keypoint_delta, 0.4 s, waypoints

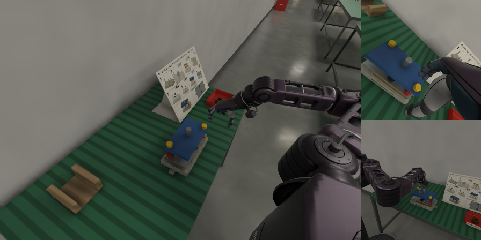R 179 467 487, 0 100 0, -88 0 48, 59, tips 12 3 104, 20 75 105, 6 75 106, -8 34 55, -18 33 50. Base. Camera 1493, 4 69 72, 100 -5 0

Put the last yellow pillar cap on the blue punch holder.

done
